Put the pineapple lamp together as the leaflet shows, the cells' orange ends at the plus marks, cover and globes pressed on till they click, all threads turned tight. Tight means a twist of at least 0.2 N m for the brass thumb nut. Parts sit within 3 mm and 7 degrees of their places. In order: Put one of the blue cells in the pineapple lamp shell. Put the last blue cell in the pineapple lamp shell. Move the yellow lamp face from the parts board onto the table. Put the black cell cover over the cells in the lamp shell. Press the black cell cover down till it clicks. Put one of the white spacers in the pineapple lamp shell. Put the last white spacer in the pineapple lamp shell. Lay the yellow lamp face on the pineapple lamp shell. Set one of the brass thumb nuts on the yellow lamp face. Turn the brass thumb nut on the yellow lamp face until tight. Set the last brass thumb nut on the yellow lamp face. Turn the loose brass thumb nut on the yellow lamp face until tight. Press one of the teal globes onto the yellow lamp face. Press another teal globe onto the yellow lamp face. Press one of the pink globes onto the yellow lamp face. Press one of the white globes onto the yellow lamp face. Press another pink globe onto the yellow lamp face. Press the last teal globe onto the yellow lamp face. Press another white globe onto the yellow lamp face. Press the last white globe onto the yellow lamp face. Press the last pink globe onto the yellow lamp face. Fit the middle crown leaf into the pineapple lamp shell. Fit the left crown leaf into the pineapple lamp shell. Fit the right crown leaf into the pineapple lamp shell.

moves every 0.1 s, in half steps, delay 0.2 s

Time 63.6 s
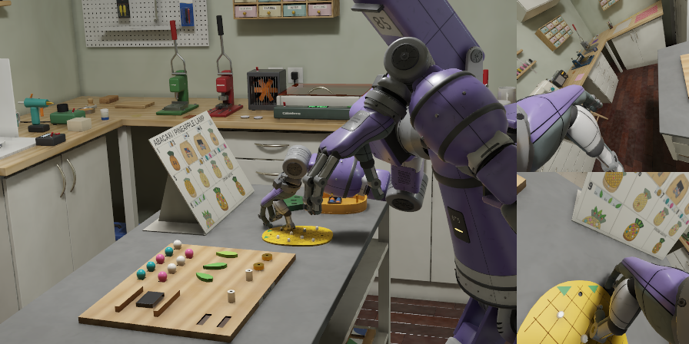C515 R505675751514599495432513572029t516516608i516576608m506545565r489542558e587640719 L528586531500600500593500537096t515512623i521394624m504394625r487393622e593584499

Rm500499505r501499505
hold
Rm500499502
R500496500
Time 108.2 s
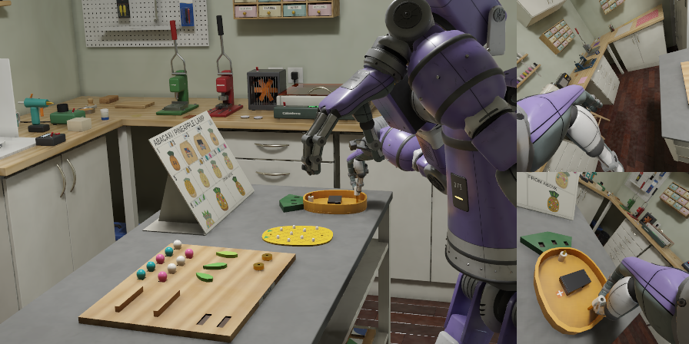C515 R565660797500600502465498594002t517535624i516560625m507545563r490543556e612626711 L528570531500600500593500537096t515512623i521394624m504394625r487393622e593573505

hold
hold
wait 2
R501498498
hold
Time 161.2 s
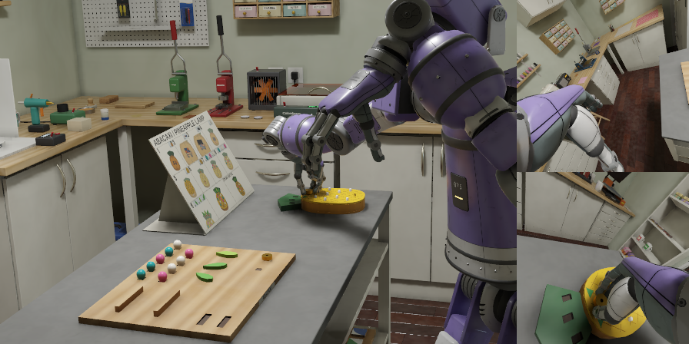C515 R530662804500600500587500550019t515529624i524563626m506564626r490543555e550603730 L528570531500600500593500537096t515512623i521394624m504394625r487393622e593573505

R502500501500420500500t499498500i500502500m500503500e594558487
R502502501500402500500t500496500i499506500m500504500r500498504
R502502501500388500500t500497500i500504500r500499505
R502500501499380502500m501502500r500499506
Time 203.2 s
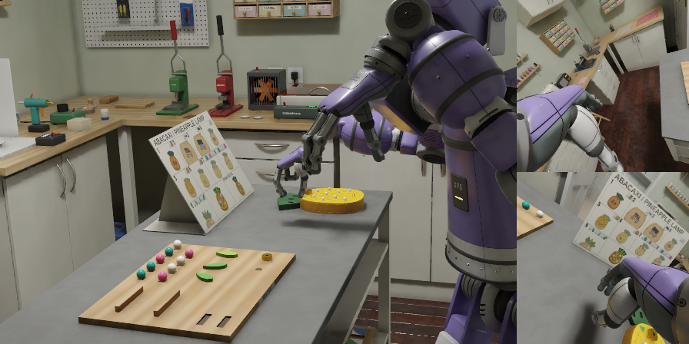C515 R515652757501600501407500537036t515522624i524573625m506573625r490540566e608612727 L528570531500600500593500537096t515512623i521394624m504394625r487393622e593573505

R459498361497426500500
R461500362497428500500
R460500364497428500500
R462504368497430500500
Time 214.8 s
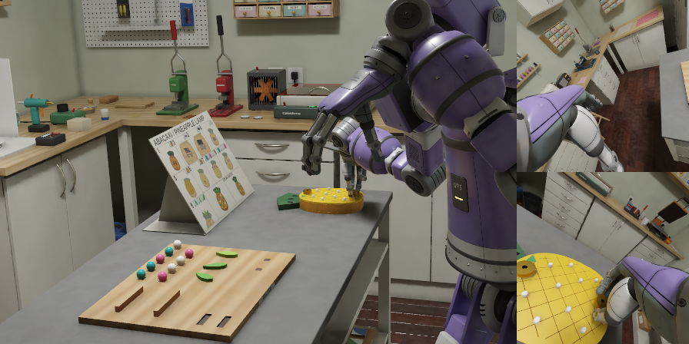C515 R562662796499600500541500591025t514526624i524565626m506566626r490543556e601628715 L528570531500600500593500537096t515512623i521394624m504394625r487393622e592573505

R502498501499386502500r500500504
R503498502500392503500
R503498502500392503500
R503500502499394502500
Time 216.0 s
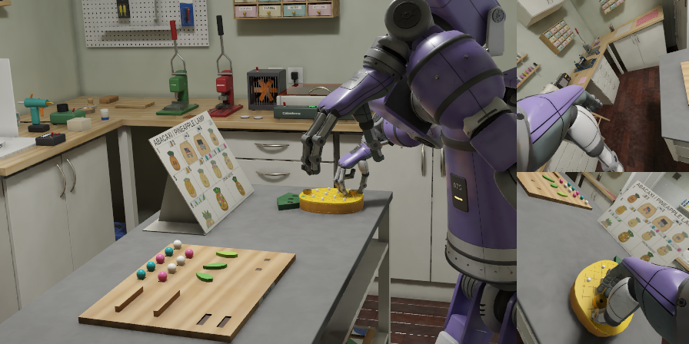C515 R562662796500600500400500490030t515524624i524570626m507569626r490540566e606603734 L528570531500600500593500537096t515512623i521394624m504394625r487393622e592573505

hold
hold
R502500501
hold
hold
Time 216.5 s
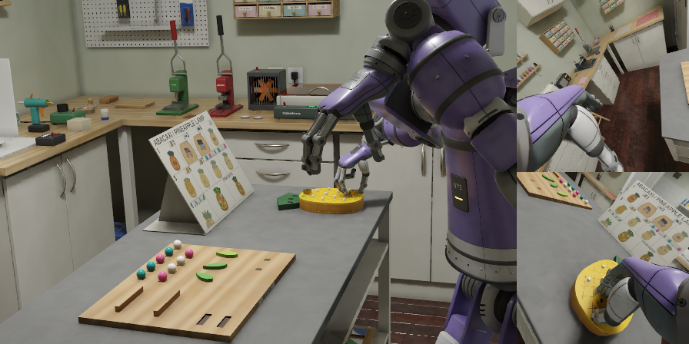C515 R562662796500600500400500490030t515524624i524570626m507569626r490540566e606603734 L528570531500600500593500537096t515512623i521394624m504394625r487393622e592573505

Ri500498500m500498500
R498500499501504498500t500505500i500494500m500494500
R497498498501516498500i500494500
R500500497500550500500t500505500i500494500m500494500
R501500498502586501500t500503499i499498499m500498499
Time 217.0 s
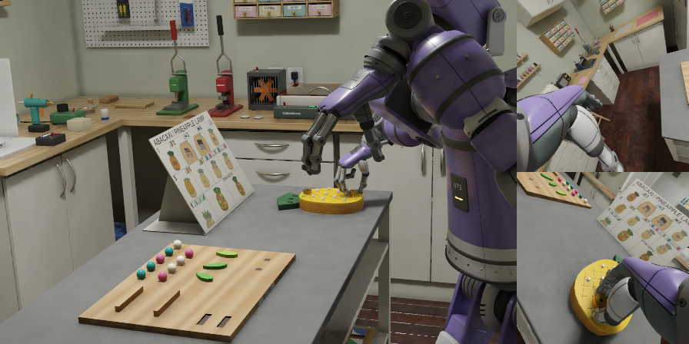C515 R562662796501600500400501493024t515527624i524566626m507565626r490540566e607603733 L528570531500600500593500537096t515512623i521394624m504394625r487393622e592573505

R500500497502602501500t502514496i499494498m499494497r500500498
R500498497502604501500t503523492i498489496m499488494r500500497e541544441
R500500500500604503500t503527490i498486495m499484493e511558445
R499498502502604501500t503526490m499484493r500500497
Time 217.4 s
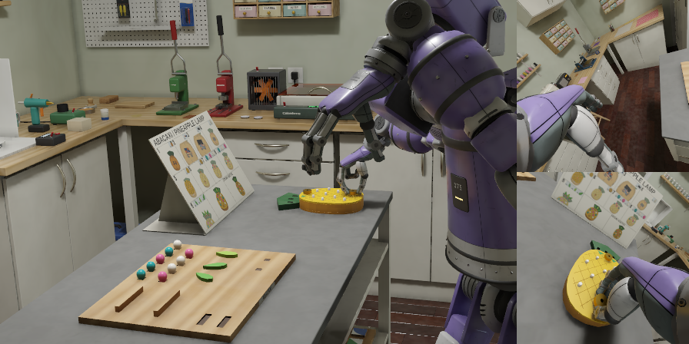C515 R562662796502600500413501549018t515530624i524563625m506564626r490540565e619608724 L528570531500600500593500537096t515512623i521394624m504394625r487393622e592573505

R499498502503606500500t503527490i498486495m499484493r500500497
R499498502503610500500t503525490i498487495
R499498502502608501500t503524491i498489496m500486494r500501497
R499498502500610500500t503522492i497490497m500488495
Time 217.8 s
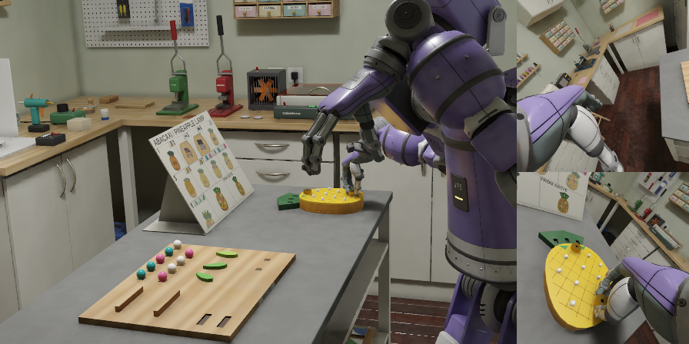C515 R562662796501600499460501592016t514531624i524561625m505563625r490540561e618619715 L528570531500600500593500537096t515512623i521394624m504394625r487393622e593573505

R497498500501610498500t503521493m501489495r500501497
R497498500500612497500t503519494i498491497
R497498500500610497500t503517495m501490496r500501498
R499498502498610499500t504516495i498492497m500491496
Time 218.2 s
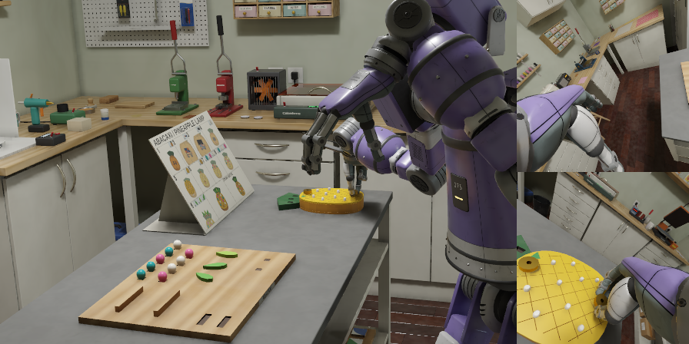C515 R562662796499600500544500590016t513531624i524561625m506562625r490541557e601627715 L528570531500600500593500537096t515512623i521394624m504394625r487393622e593573505

R497498500501610498500t504516495r500501499
R498498499500608497500i498493498m499490496
R498498499498576499500r500501500
Rt504518494i498491497m500488495
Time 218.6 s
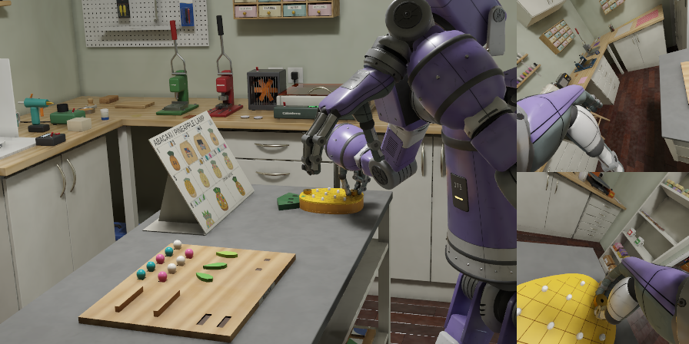C515 R562662796499600501590500543016t513530624i524561625m506563625r490542556e579625721 L528570531500600500593500537096t515512623i521394624m504394625r487393622e593573505

hold
R498498499500500500500m500489495
hold
Rt503516495i498492497m500490496
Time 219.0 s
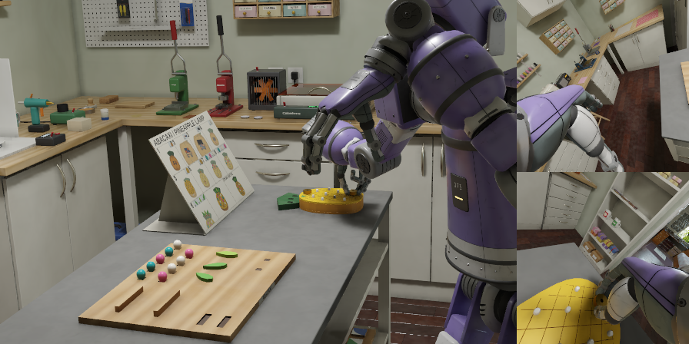C515 R562662796500600500599500511016t514530624i524561625m506563625r490543556e570619725 L528570531500600500593500537096t515512623i521394624m504394625r487393622e593573505

R500498500500496500500t501506499i499497499m500496499
R500498500500488500500t500499500i500501500m501500500
R500500500500452500500t500499500i500501500m500501500
R500500500500408500500t500499500i500502500m500501500e588546465
R501500498500384500500t500498500i500502500m500502500
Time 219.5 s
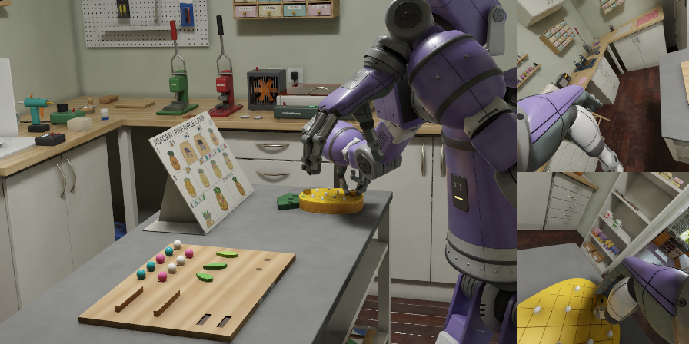C515 R562662796500600500599500513018t514530624i524562625m506563626r490543556e570620725 L528570531500600500593500537096t515512623i521394624m504394625r487393622e593573505

R503500500498378499500t500496500i500504500m500505499
R503502500497374500500t500495500i500505500r500498504e624508465
R500502500499374502500t501498500r500499505
R500500500500378503500r500499505
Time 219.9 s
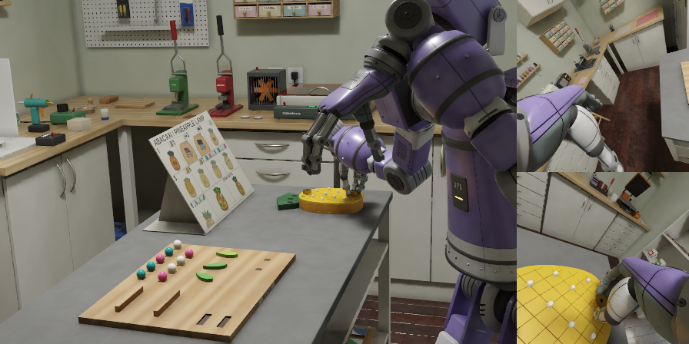C515 R562662796501600500564500577025t514526624i524566625m506567626r490543556e590628717 L528570531500600500593500537096t515512623i521394624m504394625r487393622e593573505

R503498500500378503500r500499505
R504498501499380502500r500499504
R503498502498386503500r500499504
R502500504499392504500
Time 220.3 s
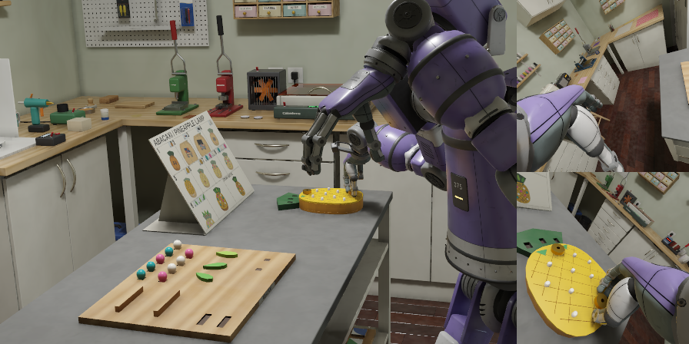C515 R562662796501600499482501598030t515524624i524570626m506570625r490541562e613623714 L528570531500600500593500537096t515512623i521394624m504394625r487393622e593573505

R502500504499396504500e499454543 Le501500498
R502498504500394503500
R500498503499390502500
R499498502499392502500
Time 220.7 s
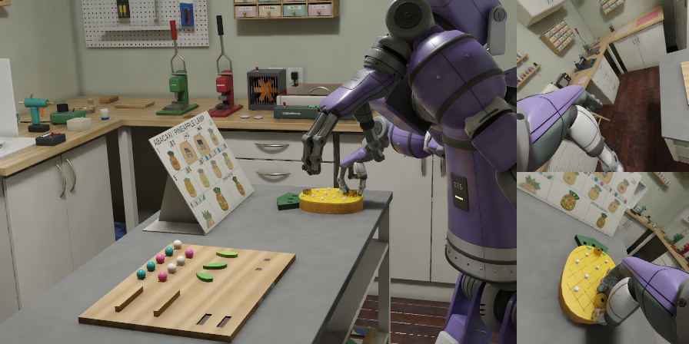C515 R562662796502600500418501557030t515524624i524570626m506570625r490540566e620611721 L528570531500600500593500537096t515512623i521394624m504394625r487393622e593573505

R497498500500430503500
R498498499499472502500
hold
hold
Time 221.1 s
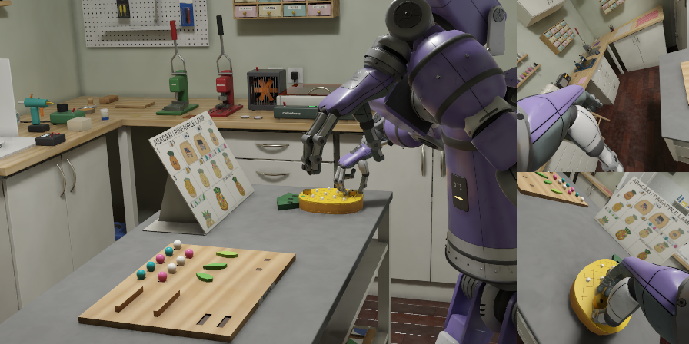C515 R562662796500600500400500492030t515524624i524570626m506570625r490540566e607603733 L528570531500600500593500537096t515512623i521394624m504394625r487393622e593573505

hold
hold
R499502502
hold
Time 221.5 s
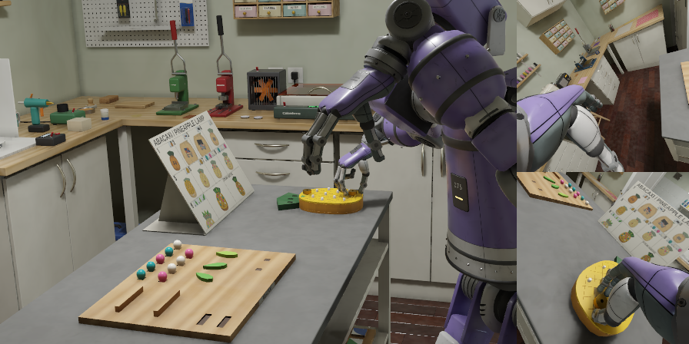C515 R562662796500600499401500490030t515524624i524570626m506570625r490540566e606603734 L528570531500600500593500537096t515512623i521394624m504394625r487393622e593573505

hold
hold
R499500502503506500500t500504500i500494500m500495500
R499498502503518500500
R500500500501552498500t500504500i499494500m500495500
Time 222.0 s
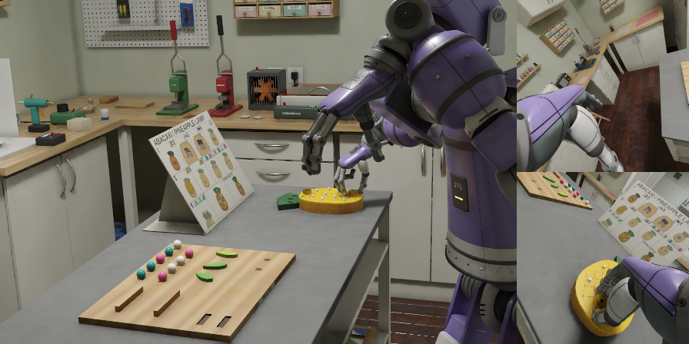C515 R562662796500600499401500490030t515524624i524570626m506570625r490540566e606603734 L528570531500600500593500537096t515512623i521394624m504394625r487393622e593573505

R503500500500586500500t500504500i499495500m500495500
R501500498502604501500t501505499i499496499m500498499e565544434
R500498497503604502500t502519494i499490496m499493496r500500497e534556438
R498500499502608501500t504530487i498484493m499487493
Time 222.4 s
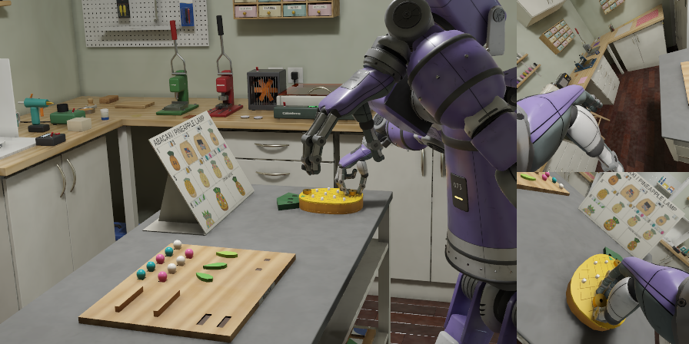C515 R562662797502600500401501515021t515528624i524564626m506564625r490540566e615607727 L528570531500600500593500537096t515512623i521394624m504394625r487393622e593573505

R497498500500606503500r500500497e487556454
R497498500502610501500t506529488i497483494m500486495r500500497
R499498502502610501500
R499498502503612500500m499487495r500500497
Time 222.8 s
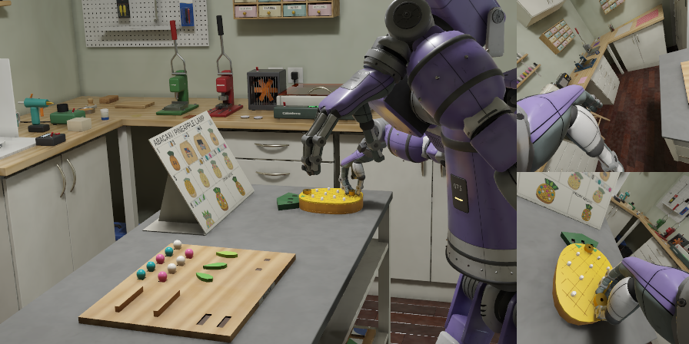C515 R562662796501600500437501578016t513531623i525562625m506562624r490540563e619618716 L528570531500600500593500537096t515512623i521394624m504394625r487393622e592573504

R499498502501610498500t506526490i496485495m499489495r500501497
R499498502501610498500t505523492i497487496m499491496
R499498502500610500500t505521493i497487496m500492497r500501497
R497498500500610500500t504519494i498488496m500493497
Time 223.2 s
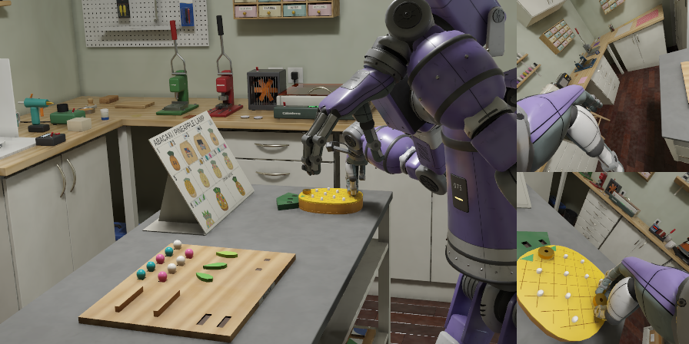C515 R562662796500600500519500598016t514531624i524562625m506561624r490541559e604628713 L528570531500600500593500537096t515512623i521394624m504394625r487393622e592573504

R497498500498612499500t504518494m500494497r500501498
R497498500500608497500t503517495i498489496m500494498
R498498499498606499500m500495498r500501499
R498498499498572499500t503518494m500494497
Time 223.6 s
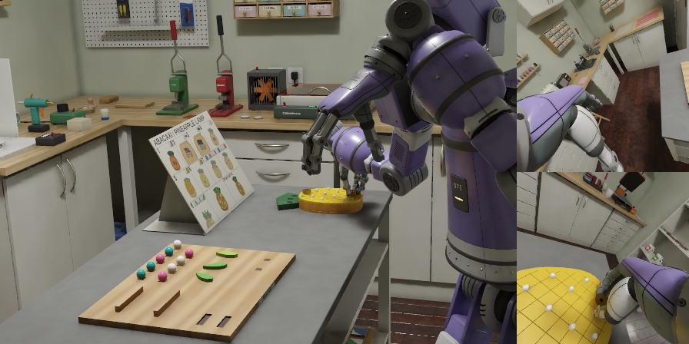C515 R562662796499600501582500557017t515530624i524562626m506561624r490542556e582627719 L528570531500600500593500537096t515512623i521394624m504394625r487393622e592573504

hold
R500498497498506499500t503516495
Rt503514496i499490497m500495498
hold
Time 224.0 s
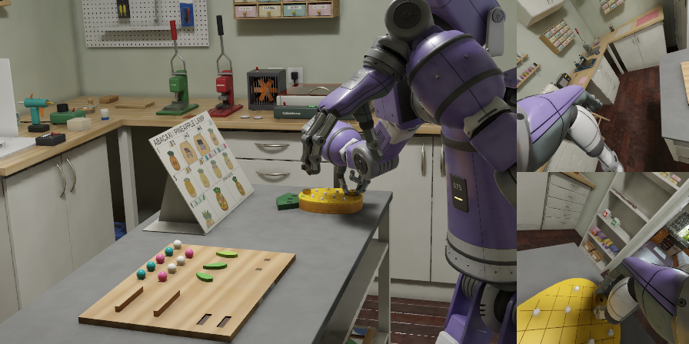C515 R562662797500600501600500510017t514530624i523563626m506562624r490543555e568619725 L528570531500600500593500537096t515512623i521394624m504394625r487393622e593573504

R500498500500496500500t501507498i499495498m500498499
R500498500500490500500t499500500i499500500m500500499
R502498501500460500500t500499500i499501500m500501500
R502498501500416500500t500499500i500501500m500502500e578546465
